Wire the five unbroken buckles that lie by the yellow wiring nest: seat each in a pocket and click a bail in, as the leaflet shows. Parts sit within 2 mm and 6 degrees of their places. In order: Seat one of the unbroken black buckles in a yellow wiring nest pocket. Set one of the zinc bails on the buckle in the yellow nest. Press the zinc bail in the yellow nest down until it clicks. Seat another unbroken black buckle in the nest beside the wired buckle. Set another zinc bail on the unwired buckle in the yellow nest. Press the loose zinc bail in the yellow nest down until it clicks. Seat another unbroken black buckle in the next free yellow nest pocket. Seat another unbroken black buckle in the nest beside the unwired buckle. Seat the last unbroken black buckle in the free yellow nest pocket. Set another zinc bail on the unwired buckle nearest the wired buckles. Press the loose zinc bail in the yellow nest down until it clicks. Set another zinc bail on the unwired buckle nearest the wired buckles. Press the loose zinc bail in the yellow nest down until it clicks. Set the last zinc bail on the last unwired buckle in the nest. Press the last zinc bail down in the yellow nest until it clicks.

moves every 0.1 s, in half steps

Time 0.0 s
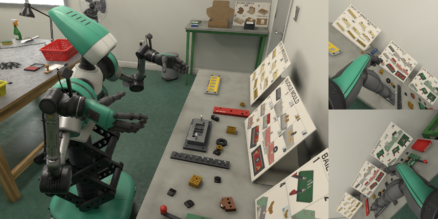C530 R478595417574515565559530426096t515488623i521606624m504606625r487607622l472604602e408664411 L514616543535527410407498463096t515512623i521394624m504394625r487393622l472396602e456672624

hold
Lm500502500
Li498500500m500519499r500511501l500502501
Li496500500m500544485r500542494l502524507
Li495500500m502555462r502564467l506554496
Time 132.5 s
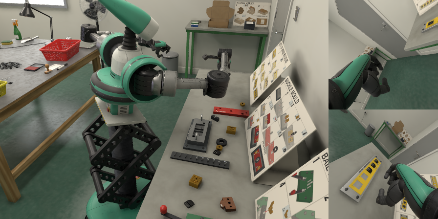C530 R585654605512599511513487598020t517523606i517571607m507544574r490540566l478539560e556616495 L501649688525590537418540459014t517473606i517433608m506456574r490460566l479461560e387599645

R520498373498488496500e493504389
R521500371495488497500
R520500370495488497500
R518502372495488497500
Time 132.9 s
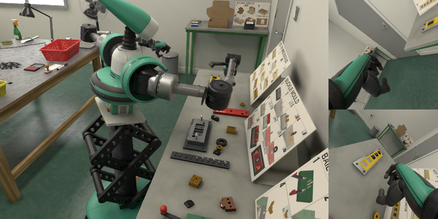C530 R589654579515598511505489599020t517523606i517571607m507544574r490540566l478539560e553617472 L501649688525590537418540458014t517473606i517433608m506456574r490460566l479461560e387599645

R521502371495488497500
R521502371493488496500e461492413
R520500370493488496500e458488418
R512500370495488497500e453490422
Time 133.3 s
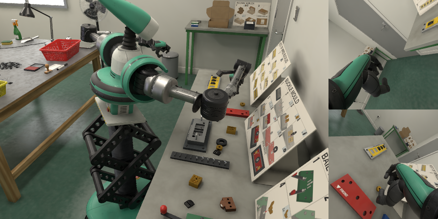C530 R593654552518598509496492600020t517523606i517571607m507544574r490540566l478539560e545616454 L501649688525590537418540459014t517473606i517433608m506456574r490460566l479461560e387599645

R504502372494488498500e448490426
R491500373492488497500
R481500374491488499500
R474502374490488501500
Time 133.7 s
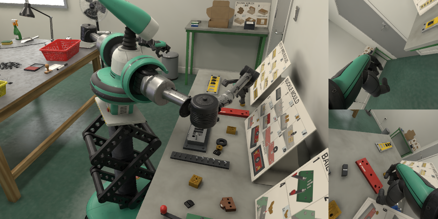C530 R592654526519598506488496599020t517523606i517571607m507544574r490540566l478539560e533613439 L501649688525590537418540459014t517473606i517433608m506456574r490460566l479461560e387599645

R471500375490488501500
R470500373490488501500
R468500372492488502500
R468502372492488502500
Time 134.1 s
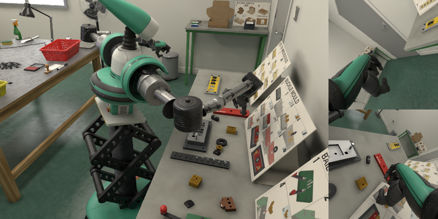C530 R586654501519598502480502598020t517523606i517571607m507544574r490540566l478539560e518609428 L501649688525590537418540458014t517473606i517433608m506456574r490460566l479461560e387599645

R467502374492488502500
R463500376491488503500
R456500379491488503500e431486477
R446500384491488503500
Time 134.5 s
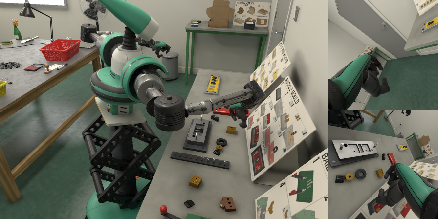C530 R578654475518598498472508596020t517523606i517571607m507544574r490540566l478539560e504604422 L501649688525590537418540458014t517473606i517433608m506456574r490460566l479461560e387599645

R434500391492488505500
R426502393493488507500
R422502395493488507500
R422500395493490507500
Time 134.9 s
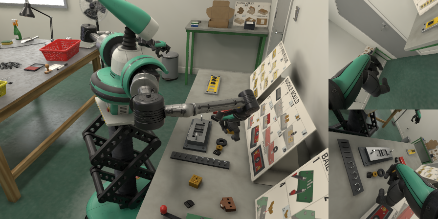C530 R563654454516599495464511593020t517523606i517571607m507544574r490540566l478539560e487600419 L501649688525590537418540458014t517473606i517433608m506456574r490460566l479461560e387599645

R422500395495490508500
R422500395494488510500
R421500397494488510500
R421500397495488508500
